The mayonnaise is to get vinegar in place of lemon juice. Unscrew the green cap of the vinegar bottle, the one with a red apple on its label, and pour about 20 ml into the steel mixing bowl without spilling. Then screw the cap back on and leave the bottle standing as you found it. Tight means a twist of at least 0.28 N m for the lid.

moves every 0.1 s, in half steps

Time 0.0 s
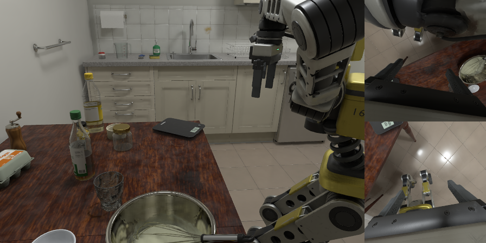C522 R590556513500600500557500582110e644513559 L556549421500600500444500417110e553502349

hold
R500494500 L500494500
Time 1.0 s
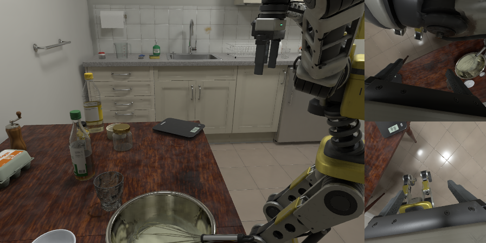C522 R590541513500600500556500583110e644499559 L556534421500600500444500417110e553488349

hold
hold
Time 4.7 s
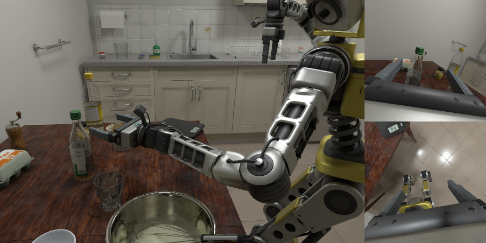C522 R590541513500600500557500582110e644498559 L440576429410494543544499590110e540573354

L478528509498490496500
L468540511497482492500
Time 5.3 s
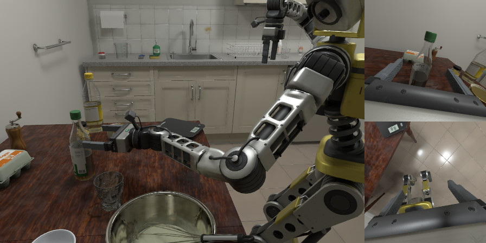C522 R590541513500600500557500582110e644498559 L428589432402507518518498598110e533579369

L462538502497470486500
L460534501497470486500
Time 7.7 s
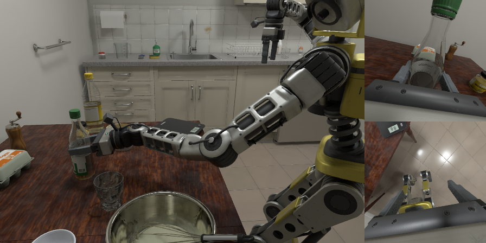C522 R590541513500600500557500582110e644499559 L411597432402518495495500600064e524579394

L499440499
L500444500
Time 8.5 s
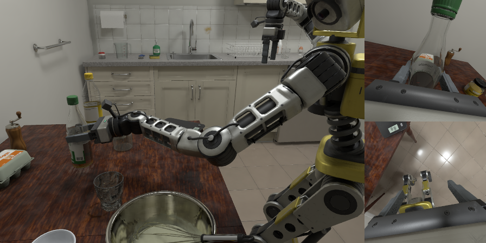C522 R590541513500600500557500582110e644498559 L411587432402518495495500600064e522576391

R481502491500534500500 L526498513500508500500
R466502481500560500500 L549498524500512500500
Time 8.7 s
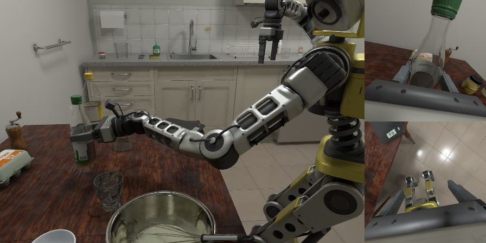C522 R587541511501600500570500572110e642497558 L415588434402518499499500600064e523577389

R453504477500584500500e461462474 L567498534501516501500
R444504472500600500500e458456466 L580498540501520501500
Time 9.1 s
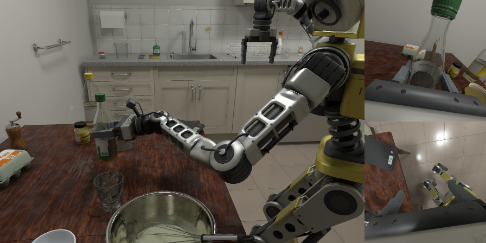C522 R575542506500600499600500506110e632489552 L432588443403518513514500599064e528580379

R440504471501606501500e454460456 L585496544499522501500
R440504471500606500500e453462450 L585498544500522500500
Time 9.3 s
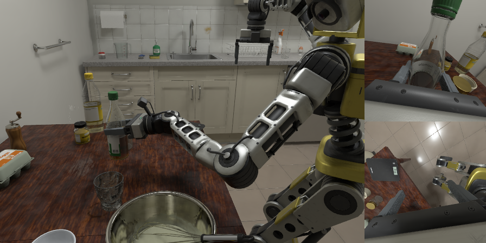C522 R568543502501600500595500468110e627484547 L441587447404518521522500598064e531580375

R440504471499606501500e457464446 L586498543501522501500
R441506472500608503500e457466443 L586498543501522501500
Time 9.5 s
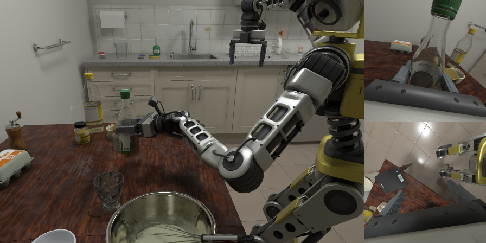C522 R562543499500600500575500434110e622480541 L450588452406517529529500596064e533581372

R443506470500608503500e457470440 L586498543500522500500
R440506471499606501500e456474436 L583496543500522500500
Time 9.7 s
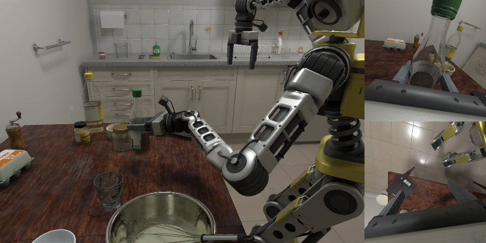C522 R555544496500600500543500410110e617477534 L459587456409518536537500593064e535581370

R440506471499606501460e457480432 L586500543500522500500
R440504471500606500460e456484430 L586498543501522501500
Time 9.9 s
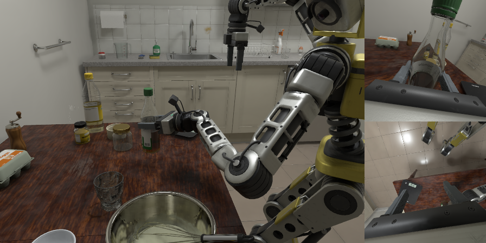C522 R549545493500600500505500400074e612475527 L468588461412518544544500590064e536582368

R441504472500606500471e457490429 L586498543501522501500
R440506471500606500500 L588498544500522500500
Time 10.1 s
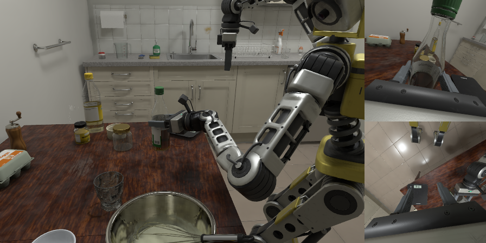C522 R542545490500600500467500406060e608473519 L478588466416517551551500586064e538583367

R441506472500606500500 L588498544500522500500
R440504471500606503500e453516453 L587498541500522500500
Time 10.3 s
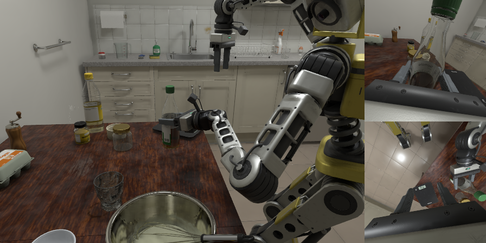C522 R535546487501600500433500426060e603474512 L487587470420518557558500581064e539584367

R440506471500606503500e447534477 L587498541500522500500
R441506469500606500500e442550492 L585498542500522500500
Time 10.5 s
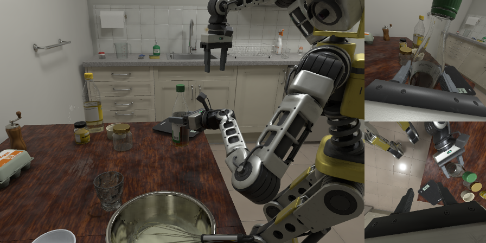C522 R529546484500600500410500457060e597477509 L496587475425518563565500576064e541585368

R441506472500606500500e443552487 L580498540501520501500
R447504475500596500500e449552484 L570498533501518501500
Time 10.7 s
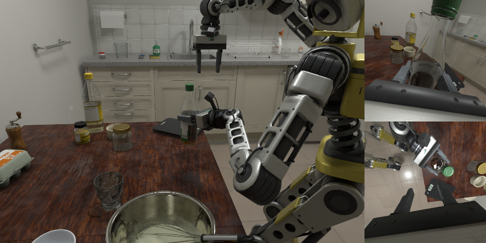C522 R523547481500600500400500494060e591483508 L505587479430517569570500572064e542587369

R456504477499582501500e460544481 L557498527500514500500
R467504485499560501500e474530481 L539498517500510500500
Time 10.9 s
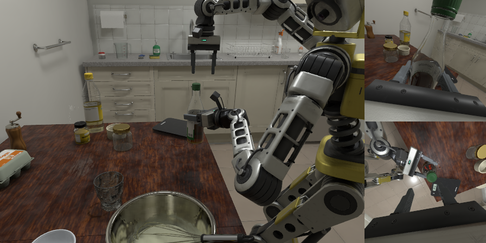C522 R518547478500600500402500521060e586488506 L510587481433518572573500568064e543588370

R481502491500538500500e483518486 L523496511500506500500
R491500495500518500500e491510495 L511498505500504500500
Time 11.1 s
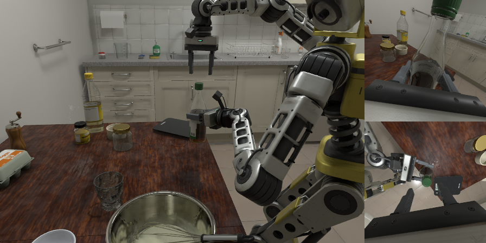C522 R517547478501600500405501532060e584490504 L512587482434518573574500567064e543589371

Re497504500
R500500500
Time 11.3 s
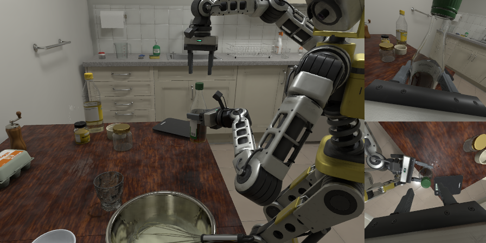C522 R516547478500600500406500533060e583491504 L512587482435518574575500566064e543589371

hold
R501502501
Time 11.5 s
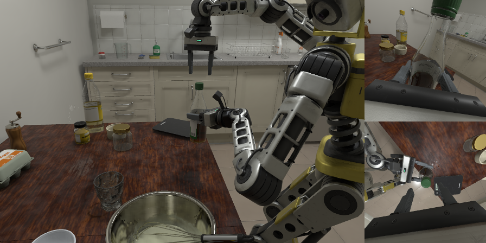C522 R516548478500600500406500533060e584491504 L512587482435518574575500566064e543589371

R501516501
R500534503500500500488
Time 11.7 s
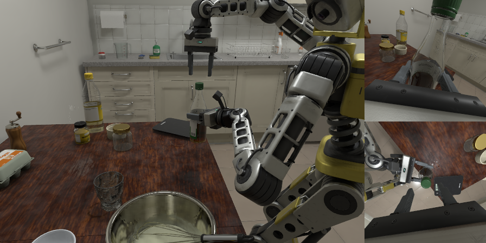C522 R516550478500600500406500533059e584491504 L512587482435518574575500566064e543589371

R499546501
R499548501
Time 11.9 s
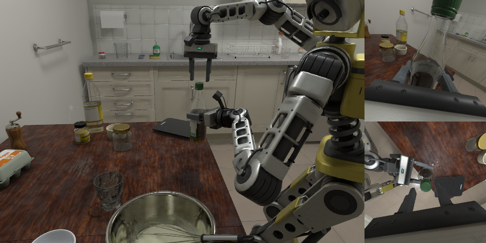C522 R516555478500600500406500533048e583493505 L512587482435518574575500566064e543589371

R501540501e492518514
R501528501e493518516
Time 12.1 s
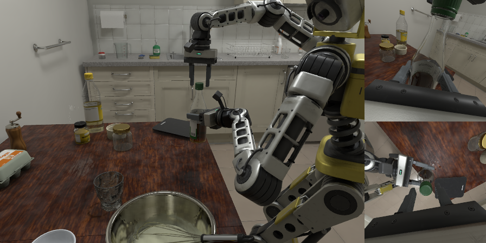C522 R516559478500600500406500533048e582494507 L512587482435518574575500566064e543589371

R500512500e496510510
hold
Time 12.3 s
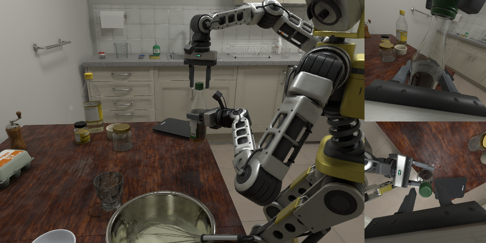C522 R516560478500600500406500533048e581496508 L512587482435517574575500567064e543589371

hold
R500500500500500500460
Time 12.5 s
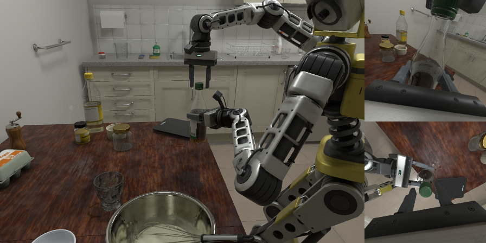C522 R516560478500600500406500533042e581496508 L512587482435518574575500567064e543589371

R500500500500500500460
R501500499500500500469
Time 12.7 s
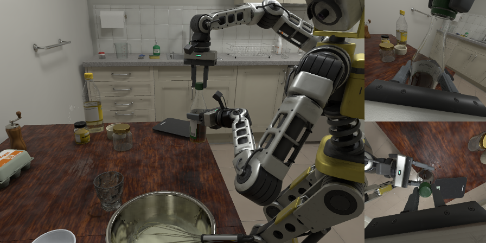C522 R516560478500600500406500533030e581496508 L512587482435517574575500566064e543589371

hold
hold
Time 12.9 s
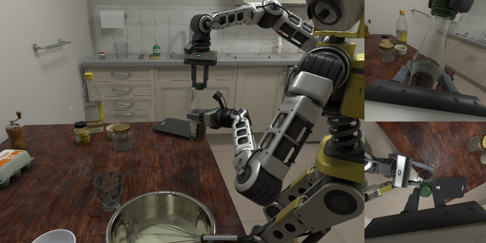C522 R516560478500600500406500533030e581496508 L512587482435517574575500566064e543589371

hold
R500500500500478500500
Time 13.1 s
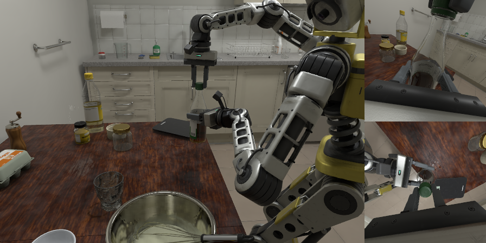C522 R516560478500600500405500531030e581496508 L512587482435517574575500566064e543589371

R500500500500454500500
R500500500500424500500
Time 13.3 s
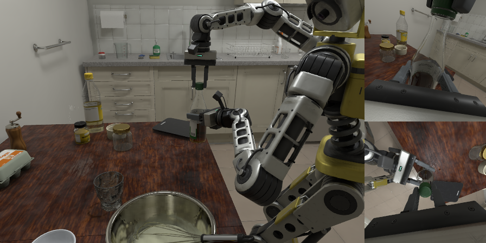C522 R516560478500600500401500511030e581496508 L512587482434517573575500567064e543589371

R501500499500400500500
R501500499501390501500
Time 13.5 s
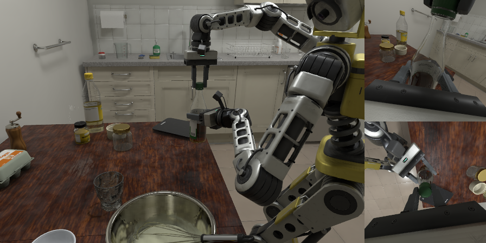C522 R516560478500600500404500471030e581498510 L512587482434517574575500567064e543589371

R500500500500388500500
R500500500500388500500
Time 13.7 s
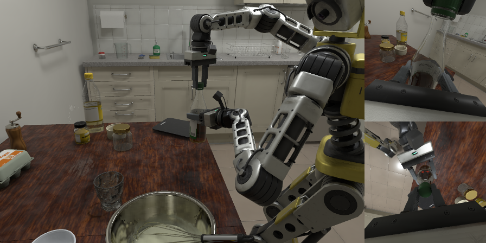C522 R516560478501600500424501435030e580500511 L512587482434517574575500567064e544589371

R500500500499388501500
R500500500499386501500
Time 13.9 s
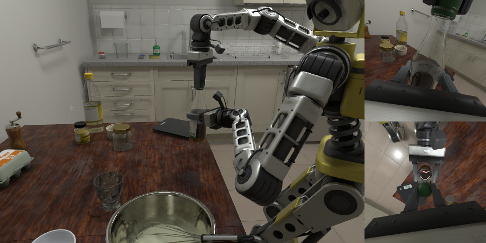C522 R516560478501600500456500410030e579502512 L512587482434517574575501567064e543589371

R500500500499386501500
R500498500499388501500
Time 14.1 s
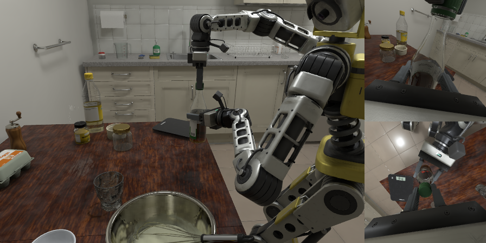C522 R516560478501600500497500400030e579504513 L512587482434517573575501567064e543589371

R500498500499388501500
R499500499499388501500
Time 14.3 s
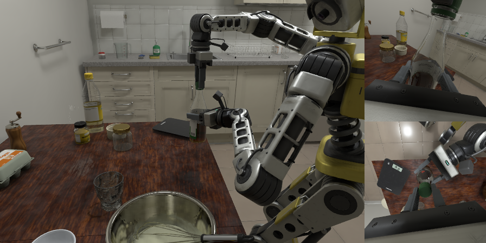C522 R516560478501600500537500407030e578505514 L512587482434517573575501567064e543589371

R499500499499388501500e500506506
R499498499499388501500
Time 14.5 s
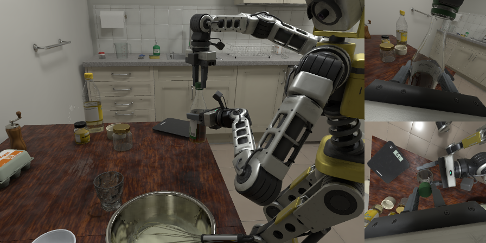C522 R516560478501600501571500430030e578506514 L512587482434517573575501567064e543589371

R501498499499386501500
R501500499499386501500
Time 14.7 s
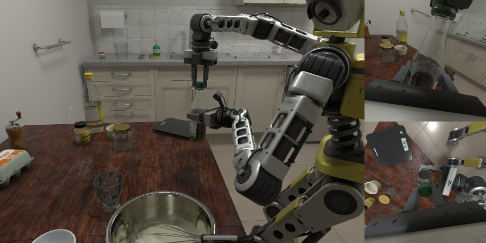C522 R516560478500600501594500465030e578507515 L512587482434517573575501566064e543589371

R500500500497388500500
R499498499497388500500
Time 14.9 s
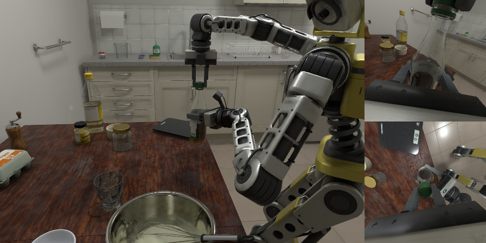C522 R516560478500600501600499505030e577509515 L512587482434518573575501567064e543589371

R499498499497388500500
R501498499499386501500
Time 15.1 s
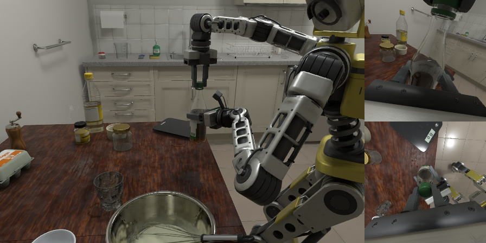C522 R516559478500600501589499545030e577510516 L512587482434518573575501567064e543589371

R501498499499386501500 L500498500503500500500
R501500499499388499500
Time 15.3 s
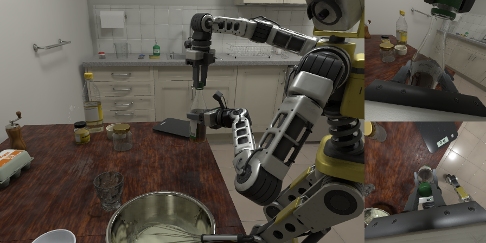C522 R516559478500600501563499578030e577511516 L512587482434517574575501566064e543589371

R500500500499392499500
R500498500499404499500 L500498500
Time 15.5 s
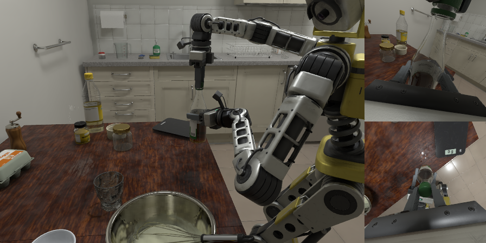C522 R516559478500600501529499596030e577512516 L512587482434518573575500567064e543589371

R501496499499424499500
R501490499500456500500
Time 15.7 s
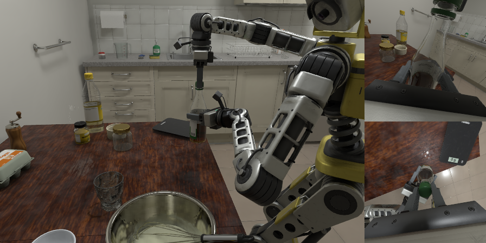C522 R516559478500600500505500600030e576513517 L512587482434517574575500567064e543589371

R500482500
R500468500500498500500
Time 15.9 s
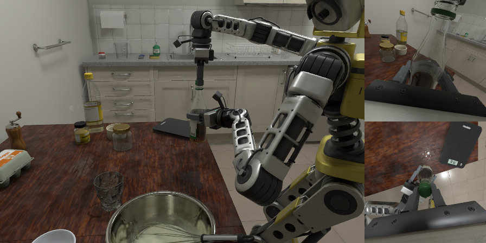C522 R516556478500600500502500600030e577512516 L512587482434517574575500567064e543589371

R500462500
R501466499
